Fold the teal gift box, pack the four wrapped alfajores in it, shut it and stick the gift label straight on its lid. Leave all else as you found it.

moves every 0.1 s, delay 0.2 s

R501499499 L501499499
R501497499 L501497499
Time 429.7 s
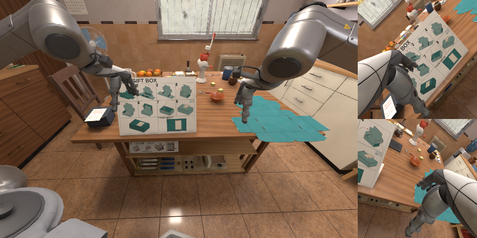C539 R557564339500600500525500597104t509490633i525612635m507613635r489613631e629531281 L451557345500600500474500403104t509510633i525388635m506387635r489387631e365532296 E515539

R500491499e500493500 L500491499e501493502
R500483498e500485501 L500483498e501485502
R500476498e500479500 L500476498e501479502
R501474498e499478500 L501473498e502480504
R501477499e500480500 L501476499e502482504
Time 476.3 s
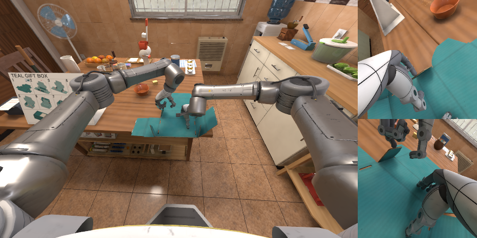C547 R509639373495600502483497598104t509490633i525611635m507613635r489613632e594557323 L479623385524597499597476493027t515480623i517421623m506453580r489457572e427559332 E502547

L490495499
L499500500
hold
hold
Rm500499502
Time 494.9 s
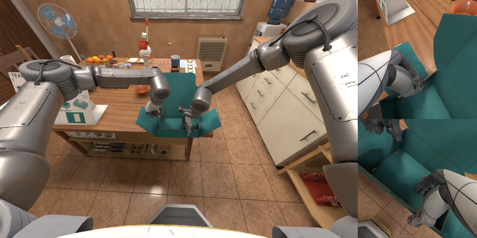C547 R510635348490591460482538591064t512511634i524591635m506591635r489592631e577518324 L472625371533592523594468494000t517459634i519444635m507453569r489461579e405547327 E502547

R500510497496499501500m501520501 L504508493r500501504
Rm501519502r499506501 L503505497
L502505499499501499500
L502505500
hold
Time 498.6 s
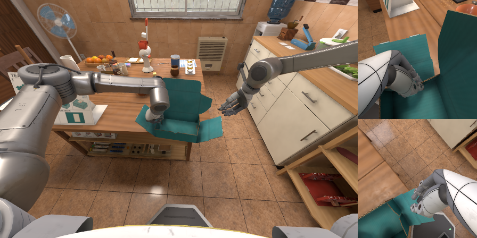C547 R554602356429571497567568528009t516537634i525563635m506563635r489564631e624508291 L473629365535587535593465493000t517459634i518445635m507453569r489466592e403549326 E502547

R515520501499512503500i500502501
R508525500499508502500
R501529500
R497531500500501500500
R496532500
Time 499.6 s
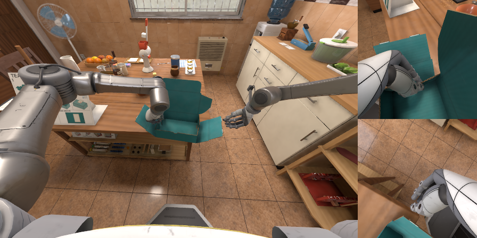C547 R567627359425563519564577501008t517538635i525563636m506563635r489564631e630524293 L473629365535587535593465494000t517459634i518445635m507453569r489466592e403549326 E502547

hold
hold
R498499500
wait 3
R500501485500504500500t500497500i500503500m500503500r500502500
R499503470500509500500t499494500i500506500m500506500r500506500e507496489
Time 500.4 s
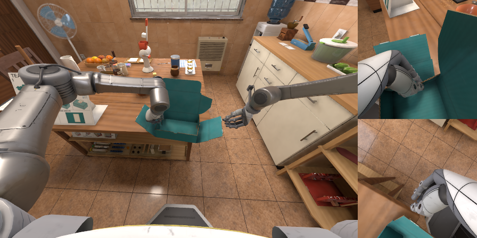C547 R567626359425563519564576501008t517538635i525563636m506563635r489564631e630523293 L473629365535587535593465494000t517459634i518445635m507453569r489466592e403549326 E502547

R498504465500510500500t499491500i500509500m500509500r500509500e510500487
R496505469500509500500t498490500i500510500m500510500r500510500e506502492
R489510480499506500500t498489499i500511500m500511500r500510500e497503505
R482514491499503500500t498489499i500511500m500511500r500510500e492508515
R476513498m500507500r500507500e489513520
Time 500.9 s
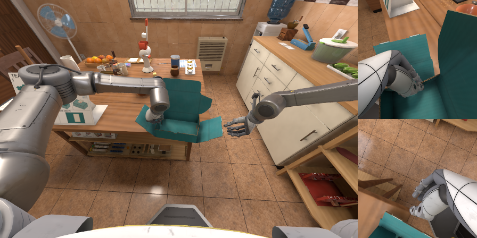C547 R566628346428563530564577493027t515529635i525572635m506572635r489573631e633522288 L473629365535587535593465494000t517459634i518445635m507453569r489466592e403549326 E502547

R474509502e485511522
R473503504
R473498505
R475494504
R478493503
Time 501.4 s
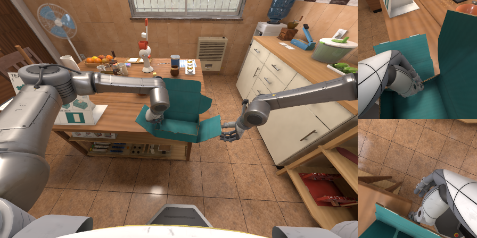C547 R556634345429563531563577491048t513519634i525583635m506583635r489583631e627526297 L473629365535587535593465494000t517459634i518445635m507453569r489466592e403549326 E502547

R481492503
R483491503
R485490502
R486490501t500500501
R488490501
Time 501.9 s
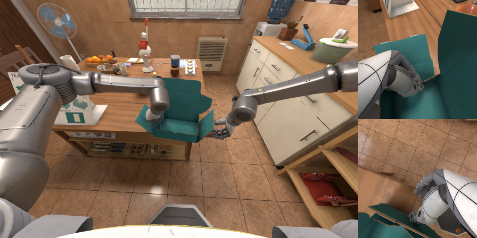C547 R544630347429563531564577491048t513519634i525583635m506583635r489583631e620524304 L473629365535587535593465494000t517459634i518445635m507453569r489466592e403549326 E502547

R489491501
R490491501
R489491502500500499500t500498500
R485490503500500498500e483491510
R480490503500500496500e476489514
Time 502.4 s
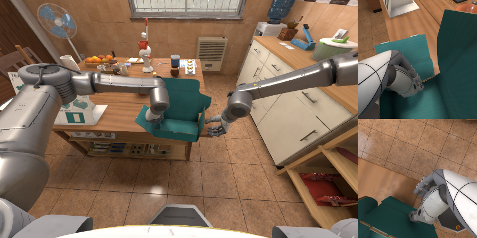C547 R538625348429563531564577491047t514520634i525583635m506583635r489583631e617522306 L473629365535587535593465494000t517459634i518445635m507453569r489466592e403549326 E502547

R476492503499500492500t500498500
R474496504498500489500t499495500
R476499504498500488500 L500504501499500499500r501500504
R482502503499500489500t498491501 L500502501r501500505
R489503501499500491500t499492501 L500501501499500500500i503515494r501499505
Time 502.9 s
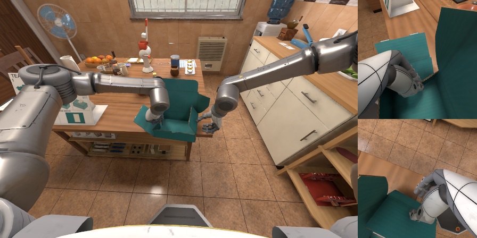C547 R528621350436571530571569490043t514524633i525583635m506583635r489583631e603516313 L472629365535587535593465494000t517459634i518445635m507453569r489466592e403550326 E502547

R494505500499500491500 L501500501498500500500r500498506
R496507500498500489500 L501500501r500497507
R496509501498501487500t500500499 L501501501t506471486i498519492r499497507
R495510500498501485500t500502500
R495510500498500485500t500503500
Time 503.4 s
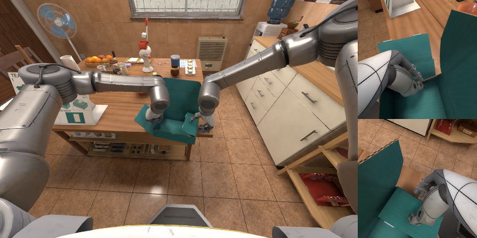C547 R524624351450582528583555488053t512514634i525583635m506583635r489583631e588515319 L473628365535588533593465495000t518456634i523442636m507453569r490466599e403549326 E502547

R496507500499500490500t500507500i500496500m500498500r500497500 L501502499500501500500
Rt500508499i500495499r500495500 Lr501500497
Rt500506499i500494499 Lr501500495
Rt500505499m500497499r500497500 Lr501500495
Rt500505500r500499500 Li493513495
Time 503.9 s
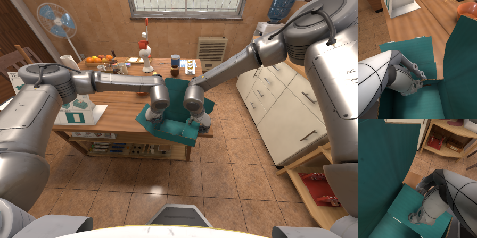C548 R523628351467591526592537486050t513517634i525584635m506583635r489581631e575516323 L473628365535588533593465496000t518451632i532442637m507453569r489466601e404549325 E502547

Rt500505500m500498500 Lr500501500
Rt500505500 Lr499501503
Rt499505499
Rt499504499m500499500
Rt499504500m500498500
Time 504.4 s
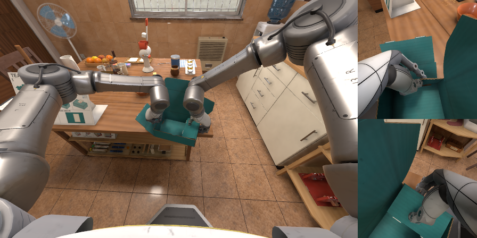C548 R523628351467591526592537486049t513518634i525583635m507582635r489580631e574516323 L473628365535588533593465495000t519449631i534440637m507453569r490467597e403549325 E502547

R499505500500500497500t499504500
R499511500499500494500t499504500
R499515500498500492500t499504500r500499500
R499517500499499490500t499503500e473514507
R500515499499499491500t499505499i499494500m500496499r500499500e474511505 Li493512496r500498501
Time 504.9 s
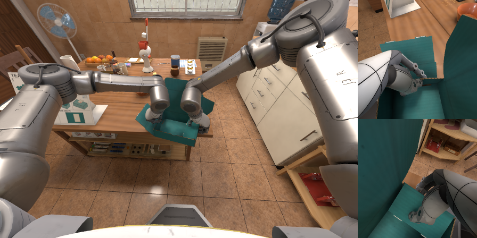C547 R523630351473593525594531486046t513519634i525582635m507581635r489579631e571517324 L473628365535588533593465495000t519448631i534440637m507453569r489467598e403549326 E502547

R500512499499500493500t499505499m500497500e480511504 Lr500496502
R501508499499500495500t499506499i500494500r500499500 L502501500r501495503
R502506499500500496500t499506499i500493499m500498500r500499500 Lr501496504
R503504499500500498500t498507499i500493499m500497499r500499500 Lt504481489i492515495r500496505
R503503499t498508499i500493499m500497499r500499500 Lt504482490r499497506
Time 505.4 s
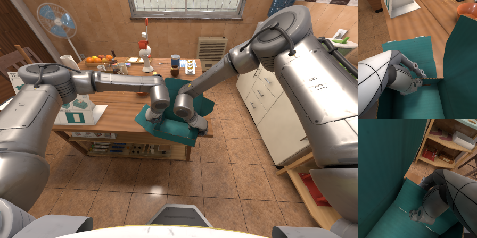C548 R523636351485596523597518486039t514523633i525578635m506578635r489578631e560522326 L473628365535588533593465495000t519447631i534438637m507453569r490465598e404549325 E502547

R503502499t498508499i499493499m500497500r500498500
R503501499500500501500t498509498i499492499m500497500
R503501499500500503500t498510498i499491499m500497500r500498500
R503501499501500504500t498511498i500491499m500496500r500498500
R503500499501500504500t497511498i500491498m500496500
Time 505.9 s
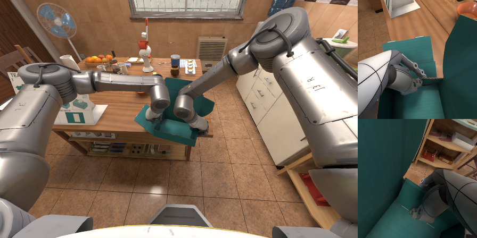C548 R525637350486596523597518486028t515529633i524573635m506573634r489575631e560522326 L473628365535588532593465496000t519447631i534438637m507453569r489465601e404549325 E502547

R503500499500500504500t497511497i499489497m500496499r500498500
R503500500500500504500t497512497i499488497m500495499r500498500
R503500500501499504500t497514496r500498499
R503500499501499504500t497516495i499488497m500496499r500497499
R502500499501500505500t497518495i499488497m500496499
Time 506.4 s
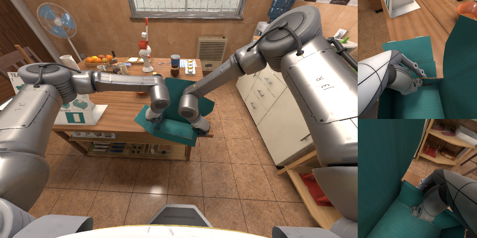C548 R526637350479595524596525486020t516532633i525569634m506569634r489572631e565522326 L473628365535588532593465496000t519447631i534438637m507453569r489465601e404549325 E502547

R502499499501500505500t497518494i498488497m500495499
R502499500500500504500t497520493i498487496r500499500
R501499500500500504500t497521493i498486496m500494498
R500499499501500505500t496521492i498485495m500494498r500499500
R500498499501500505500t496522492i498484495m499493498r500499500
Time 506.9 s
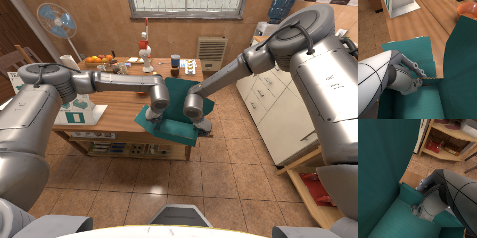C548 R526637350472593525594532486016t516535633i525567635m507566634r489569630e570521325 L473628365535588533593465496000t519447631i534438637m507453569r489465601e403549325 E502547

R499498500501500505500t496522491i498484494m499492497r500498500
Rt496522491i498483494m499492497
R499499499500499502500t495522491m500491496r500498500
Rt495522491i497482493m500490496r500498500
Rt495523490r500498500
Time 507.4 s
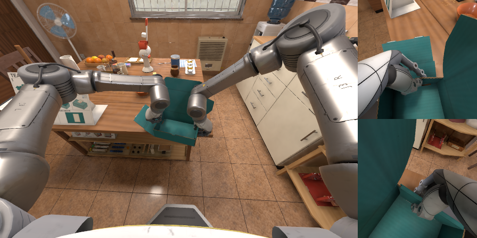C548 R526637350467591526592538486010t517539632i525565635m506566634r489567630e574521324 L473628365535588533594465496000t519447631i534438637m507453569r489465602e403549325 E502547

R498499500t495524490i497482493r500498500
Rt494524490i498481493m499490496r500498500
Rt494524489i498481492m499489495r500497500
Rt494524489i497480492
Rt494525489m500489495r500497499
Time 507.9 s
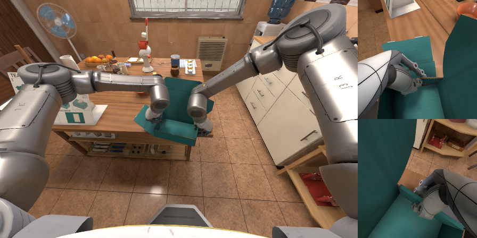C548 R526637350467591526592538487008t517540632i526565635m507565634r489564630e575521324 L473628365535588533594465496000t519447631i534438637m507453569r489465602e403549325 E502547

Rt494527488i495478491m500487495r500497499
Rt494528486m499486494r500497499
Rt494529486i495477490m499486494
Rt494530485i496476489
Rt494531484i499475488m500486493r500497499
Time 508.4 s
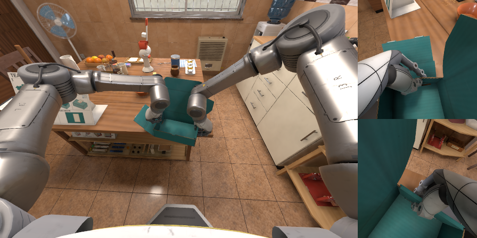C548 R526637350467591526592537486007t517541632i524564635m506564634r489562630e575521324 L473628365535588533594465496000t519446631i534437637m507453569r489465602e403549325 E502547

Rt493531484
Rt493531484i497477489
Rt493531484i496478490
Rt493531484
Rt493532484i493480491
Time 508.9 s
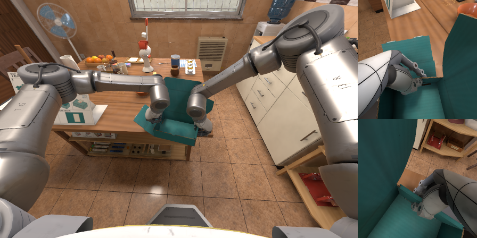C548 R527637350467591525592537486006t517541632i526563635m508564634r489561630e574521325 L473628365534588533594465496000t519446630i534437637m507453569r489464602e403549325 E502547

R500498505502497503500t493533484m498488494 L504503504500500499500
R504498514502495503500t493532484 L506503508500498499500
R507498520501495502500t493532484i495477490m499487494 L508502511500497500500
R507498521500495502500t493532484 L509502512500497500500
R506498521501495503500t493532484i494478490 L509502512501497500500
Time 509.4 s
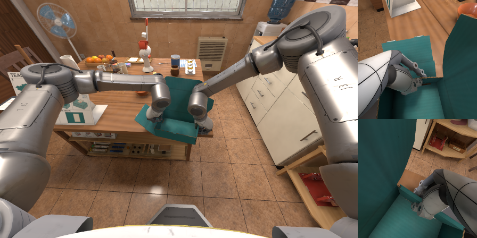C548 R528637354467591525592537489007t517540632i525563635m506563634r489560630e576522324 L474628367534588534593464499000t519446630i534437638m507453569r489465602e405549326 E502547

R506498520501494503500t493532484i491480491 L508502512501497500500
R506498520501494503500t493533484 L508502513501497499500
R507498521502494503500t493532484i492479490 L508502513501496499500
R507498521502494503500t493532484i499477489 L508502512500496500500
R506498521501495503500t493532484i502476489m500487494 L508502511500497500500
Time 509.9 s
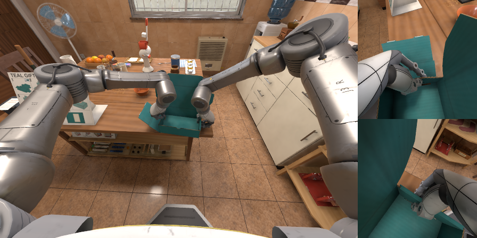C548 R532637365465591521593537496006t517540632i521562634m506563634r489560630e580524324 L477628374531588536593465506000t519446630i535437638m507453569r489464602e410550328 E502547

R506498520501495503500t493533484i503476489 L508502511501497500500
R506498520501495503500t493533484i501477489 L508502512501496500500
R506498520501495503500t493533484i499478490 L508502512501496500500
R505498518501495503500t493533484i496480491 L507503511501497499500
R503498512t493533484 L505503507
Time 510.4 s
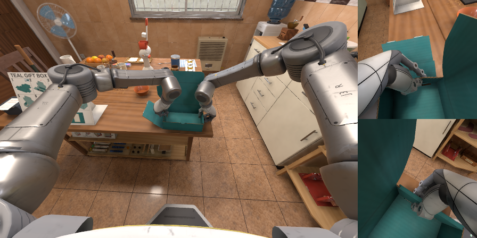C548 R536637376463591518593537504006t517540632i526561634m507563634r489560629e582528324 L480628380527588538593465515000t519446630i535437638m507453569r489464602e417552330 E502547

R501498505t493533484i499478490 L503504502
Rt493533483i501477489 L502504499
R499498500501499503500t493533483i499478490 L502505498
Rt493533483i494482492 L502505498
Rt493533484i497480491
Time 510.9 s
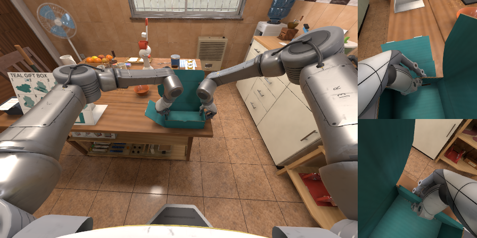C548 R537637381463591517593537507006t517540632i528561634m508563634r489560629e583530324 L481628382527588540592465517000t519446630i535437637m507453569r489465601e420552331 E502547

Rt493533483i500478489
Rt493533483i499479490
Rt498529487i498481491m498488494
Rt496514495i499491497m499495498r500499500
Rt500499500i501500500m501500500r500501500
